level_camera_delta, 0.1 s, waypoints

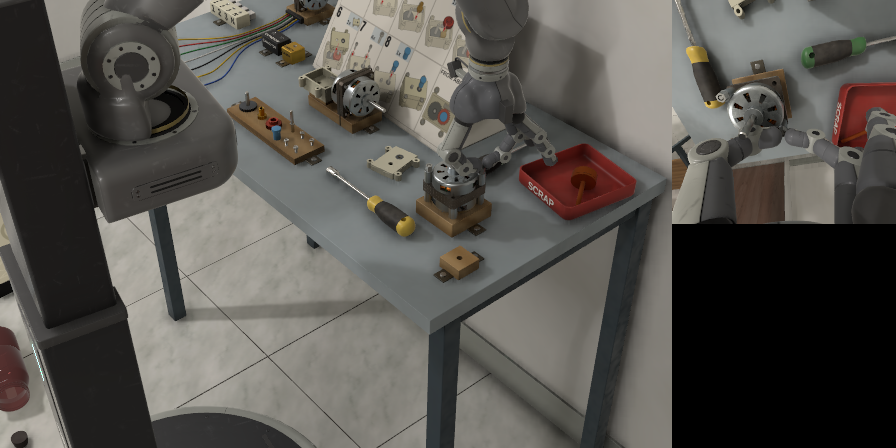R 199 947 1320, 0 100 0, 92 0 40, 3, tips 0 -15 158, 30 111 168, 0 11 160, -30 109 168. Camera 1046, -2 62 78, 100 4 0

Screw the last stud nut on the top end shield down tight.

R500500500500452500506t500497500i500500500m500502500r500502499
